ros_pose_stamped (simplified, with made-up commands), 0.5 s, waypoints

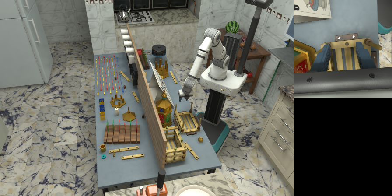R 490 -106 167, -22 -22 -95, -71 71 0, 46. Base. Camera 1823 480 1369, -62 -45 -64, -58 81 0
pose: {position: {x: 0.4902, y: -0.1056, z: 0.1669}, orientation: {x: 0.378, y: -0.913, z: 0.060, w: 0.144}}
gripper: {position: 0.0460}
base: {forward: 0.0000, left: 0.0000, turn_left: 0.000}

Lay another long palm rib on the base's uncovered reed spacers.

pose: {position: {x: 0.3395, y: -0.2382, z: 0.1563}, orientation: {x: 0.334, y: -0.928, z: 0.053, w: 0.155}}
base: {forward: 0.0001, left: 0.0000, turn_left: 0.000}
